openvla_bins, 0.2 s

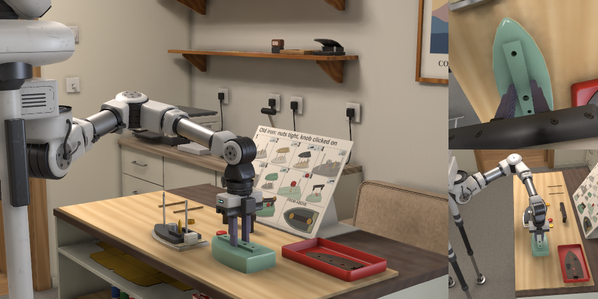R 38 224 1723, 0 99 17, 81 -10 58, 26. Base. Camera 580, 0 -99 -17

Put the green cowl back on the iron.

128 125 127 128 128 128 38 128 128 128
